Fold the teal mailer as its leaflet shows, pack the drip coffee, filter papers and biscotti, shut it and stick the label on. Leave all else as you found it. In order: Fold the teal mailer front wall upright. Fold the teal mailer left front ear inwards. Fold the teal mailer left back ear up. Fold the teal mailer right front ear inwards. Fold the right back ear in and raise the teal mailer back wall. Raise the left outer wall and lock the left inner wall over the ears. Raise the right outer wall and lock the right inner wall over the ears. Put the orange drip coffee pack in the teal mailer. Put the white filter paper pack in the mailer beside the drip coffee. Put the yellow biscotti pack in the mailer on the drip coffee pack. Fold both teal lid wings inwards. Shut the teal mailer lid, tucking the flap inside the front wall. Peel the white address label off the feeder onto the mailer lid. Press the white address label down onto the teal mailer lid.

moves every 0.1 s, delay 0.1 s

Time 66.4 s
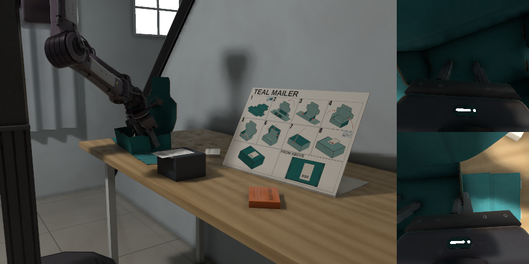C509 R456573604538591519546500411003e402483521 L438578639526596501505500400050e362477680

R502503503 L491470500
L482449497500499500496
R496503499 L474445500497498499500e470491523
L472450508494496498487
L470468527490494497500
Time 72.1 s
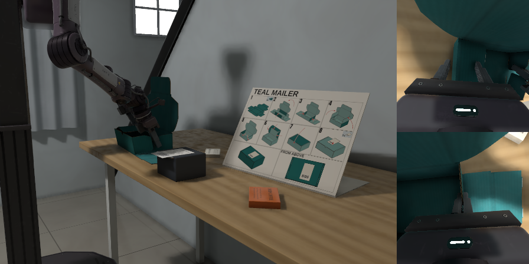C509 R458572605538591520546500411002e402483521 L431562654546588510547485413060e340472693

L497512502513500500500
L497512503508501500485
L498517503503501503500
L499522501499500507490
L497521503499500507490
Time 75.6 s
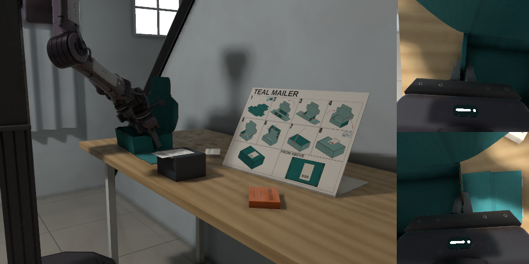C509 R458572605538591519546500411002e402483521 L430569657542588522548499412009e344475690

L501504495499501500500
L500498497497501499500
L499492499494501497500
L500491500489501494500
L500494499486501492500e484491511
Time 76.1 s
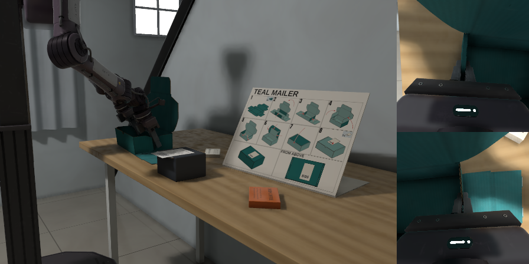C509 R458572605536591521547501412002e402483520 L430567657543588520547497412010e341474691

L499496499492501495495
L500496499500501500494
L501497498506500503494
L501498498507500503494
L501499498503501501495
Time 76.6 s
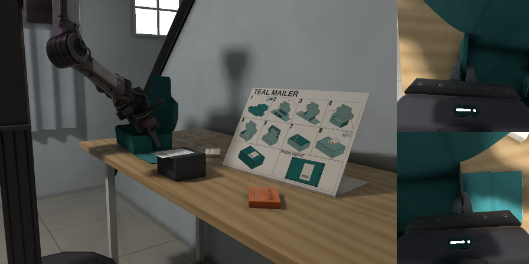C509 R457572605536591521547502412002e401483521 L429567657542588521548499412010e343474691

L500499499500501500495
hold
hold
hold
hold
L500502498
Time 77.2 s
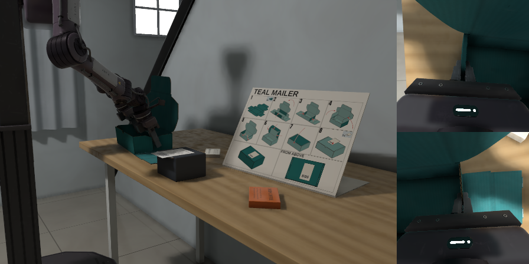C509 R457572605536591521547502412002e401483521 L430567657541588524547502412008e343474691

L500506498
L499508498
L499508498
L499507498
L499509498
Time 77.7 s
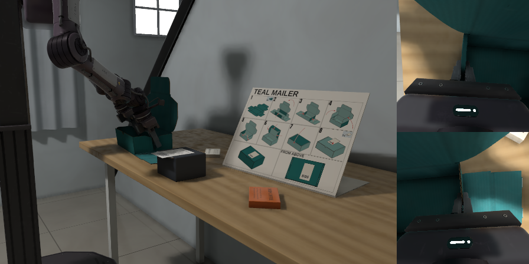C509 R458572605537591520547500412002e402483521 L430569657542588522547500412008e344474690

hold
hold
L499504498
L499499498
L499498498
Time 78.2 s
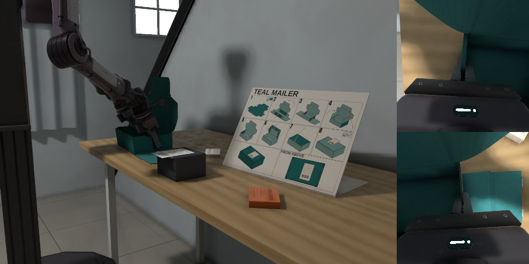C509 R458572605537591520546500411002e402483521 L430569657542588523547500412008e343475690

L499498498
hold
hold
L499505498
L499510499
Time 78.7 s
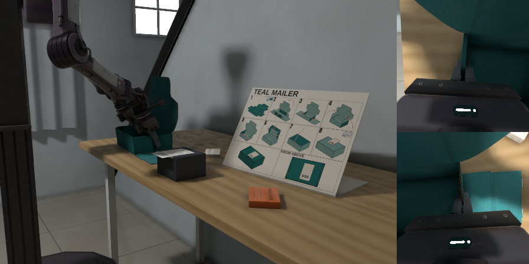C509 R458572604537591520547500411002e402483521 L430569657542588522547500412008e343475690

L499511499
L499514499
L499516499
L499518499
hold
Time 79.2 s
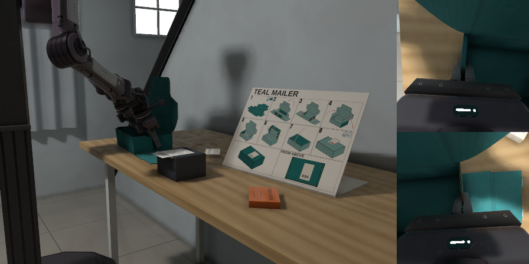C509 R458573605537591519546500411002e402483522 L430569657542588523547500412009e344475689

L498516499
L498509499e502500499
L498502499e501499502
L498501499
hold
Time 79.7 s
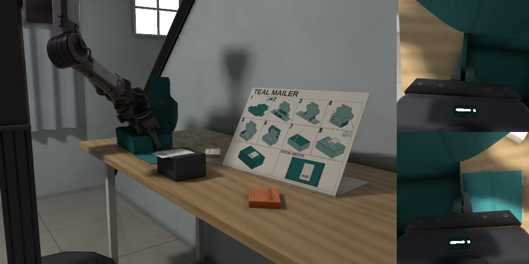C509 R458572605537591519546500411002e402483521 L430569657543588523547500412008e344474690

hold
L499499498499500501512
L499496497499500501514
L497486496
L495476496499500501509
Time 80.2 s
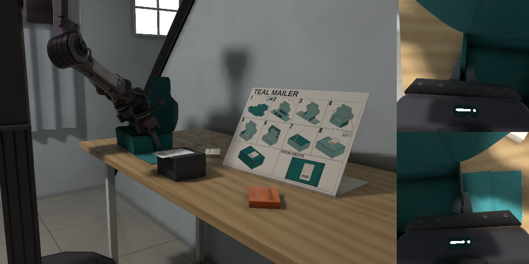C509 R458573605537591520547500412002e402483521 L430566656542588522547500412023e343474691

L493471499
L493471499
L496481499
L499494499
hold
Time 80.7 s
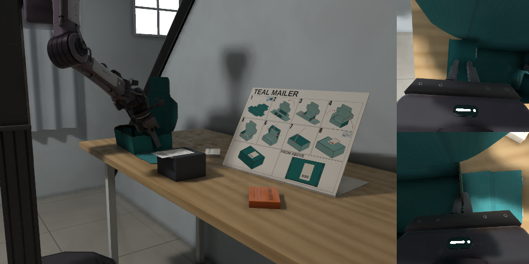C509 R457573605537591520547500412002e402483521 L427555656541588522547500412020e339471694

L500500498500500500480
hold
hold
hold
L500500499
hold
